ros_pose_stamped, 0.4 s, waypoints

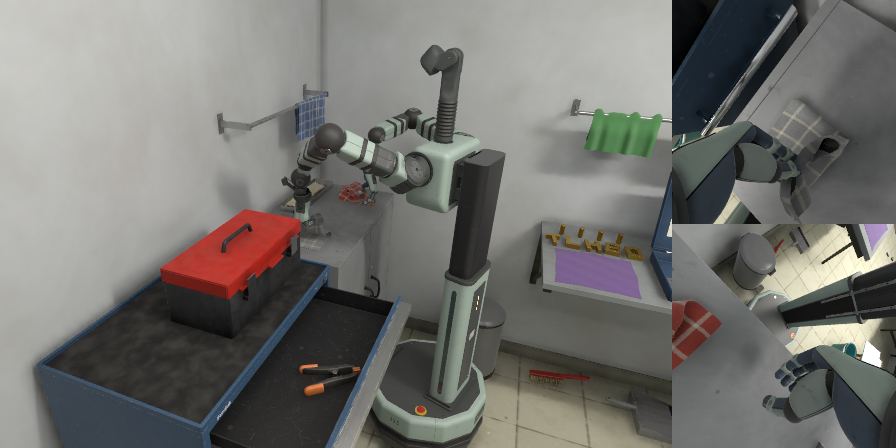R 412 -41 975, 51 26 -82, -85 0 -52, 24, tips 12 21 104, 17 58 105, 3 58 105, -11 58 102. L 435 302 989, 22 -69 -69, 21 -65 73, 0, tips 13 -31 106, 18 -43 106, 4 -44 106, -11 -38 102. Base. Camera -623 1458 1734, 56 -71 -44, -78 -63 2
right_pose: {position: {x: 0.4121, y: -0.0406, z: 0.9750}, orientation: {x: -0.701, y: 0.648, z: -0.102, w: 0.280}}
right_gripper: {position: 0.0240}
right_thumb: {thumb_x: 0.0123, thumb_y: 0.0212, thumb_z: 0.1041}
right_index: {index_x: 0.0174, index_y: 0.0579, index_z: 0.1054}
right_middle: {middle_x: 0.0033, middle_y: 0.0576, middle_z: 0.1055}
right_ring: {ring_x: -0.0108, ring_y: 0.0579, ring_z: 0.1023}
left_pose: {position: {x: 0.4351, y: 0.3020, z: 0.9887}, orientation: {x: 0.907, y: 0.144, z: 0.059, w: 0.391}}
left_gripper: {position: 0.0000}
left_thumb: {thumb_x: 0.0126, thumb_y: -0.0310, thumb_z: 0.1061}
left_index: {index_x: 0.0184, index_y: -0.0430, index_z: 0.1057}
left_middle: {middle_x: 0.0038, middle_y: -0.0436, middle_z: 0.1063}
left_ring: {ring_x: -0.0107, ring_y: -0.0384, ring_z: 0.1022}
base: {forward: 0.0000, left: 0.0000, turn_left: 0.000}

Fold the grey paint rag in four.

right_pose: {position: {x: 0.4122, y: -0.0406, z: 0.9750}, orientation: {x: -0.701, y: 0.648, z: -0.102, w: 0.280}}
right_thumb: {thumb_x: 0.0126, thumb_y: 0.0208, thumb_z: 0.1042}
right_index: {index_x: 0.0172, index_y: 0.0586, index_z: 0.1048}
right_ring: {ring_x: -0.0110, ring_y: 0.0584, ring_z: 0.1019}
left_pose: {position: {x: 0.4262, y: 0.3281, z: 0.9644}, orientation: {x: 0.881, y: 0.141, z: 0.071, w: 0.445}}
left_thumb: {thumb_x: 0.0149, thumb_y: -0.0595, thumb_z: 0.0940}
left_index: {index_x: 0.0160, index_y: -0.0280, index_z: 0.0993}
left_middle: {middle_x: 0.0043, middle_y: -0.0356, middle_z: 0.1022}
left_ring: {ring_x: -0.0106, ring_y: -0.0381, ring_z: 0.1021}
